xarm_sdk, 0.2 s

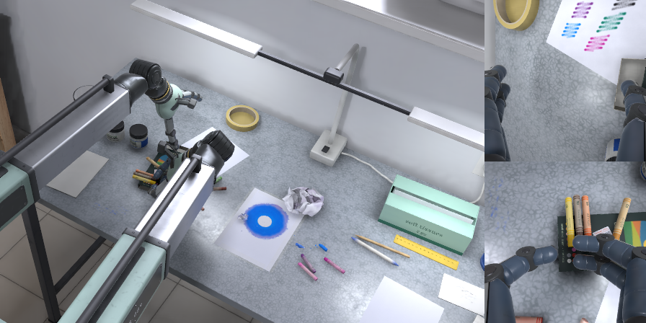R 651 57 775, -10 61 -79, 99 17 0, 15, tips 0 -17 130, 12 16 130, -12 16 130. L 860 102 809, 47 -18 -86, -88 -15 -45, 126, tips 0 75 145, 12 -74 147, -12 -74 147. Camera -169 -501 1893, 65 26 -72, 47 -88 10
right.set_servo_cartesian([651.0, 56.7, 775.3, -180.0, -38.1, 99.5])
right.set_gripper_position(104)
right.move_thumb(0.0, -17.0, 129.7)
right.move_index(11.5, 15.6, 130.2)
right.move_middle(-11.5, 15.6, 130.2)
left.set_servo_cartesian([860.4, 101.9, 808.7, -152.2, -13.3, -87.5])
left.set_gripper_position(850)
left.move_thumb(0.0, 75.1, 145.4)
left.move_index(11.5, -74.1, 146.5)
left.move_middle(-11.5, -74.1, 146.5)

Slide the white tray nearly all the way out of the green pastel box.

right.set_servo_cartesian([650.9, 56.6, 774.7, -180.0, -38.0, 99.6])
right.set_gripper_position(107)
right.move_thumb(0.0, -17.1, 129.0)
right.move_index(11.5, 15.9, 130.3)
right.move_middle(-11.5, 15.9, 130.3)
left.set_servo_cartesian([866.2, 102.9, 809.5, -150.4, -13.2, -88.0])
